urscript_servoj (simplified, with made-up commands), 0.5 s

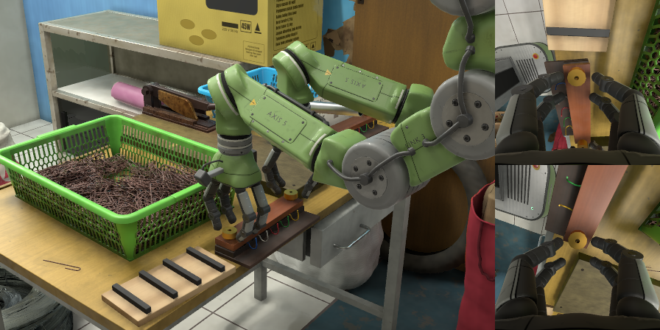R joints -18 0 31 76 129 136 127, 479 -64 53, 0 0 -100, 94 35 0, 41, tips 19 -29 147, 18 28 147, -18 28 146, -18 -28 147. L joints -10 -10 45 69 48 -132 -131, 480 132 52, 0 0 -100, 99 -14 0, 41, tips 19 29 147, 18 -29 146, -18 -28 147, -18 28 147. Torso joints 730. Base. Camera -127 933 621, 54 -74 -41, -81 -58 -1
right: servoj([-0.3206, -0.0023, 0.5433, 1.3210, 2.2572, 2.3697, 2.2174])
right: rq_move(172)
right: set_thumb([0.019, -0.029, 0.147])
right: set_index([0.018, 0.028, 0.147])
right: set_middle([-0.018, 0.028, 0.146])
right: set_ring([-0.018, -0.028, 0.147])
left: servoj([-0.1668, -0.1664, 0.7880, 1.1991, 0.8340, -2.2955, -2.2802])
left: rq_move(171)
left: set_thumb([0.019, 0.029, 0.147])
left: set_index([0.018, -0.029, 0.146])
left: set_middle([-0.018, -0.028, 0.147])
left: set_ring([-0.018, 0.028, 0.147])
set_torso([0.730])
set_base([0.000, 0.000, 0.0000])

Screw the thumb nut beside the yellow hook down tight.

right: servoj([-0.3455, 0.0038, 0.6486, 1.1735, 2.3032, 2.3014, 1.1910])
right: set_thumb([0.019, -0.028, 0.147])
right: set_index([0.018, 0.029, 0.146])
right: set_middle([-0.018, 0.028, 0.147])
left: servoj([-0.1434, -0.1654, 0.9258, 1.0093, 0.7889, -2.2181, -1.3012])
left: set_middle([-0.018, -0.028, 0.146])
left: set_ring([-0.018, 0.028, 0.146])
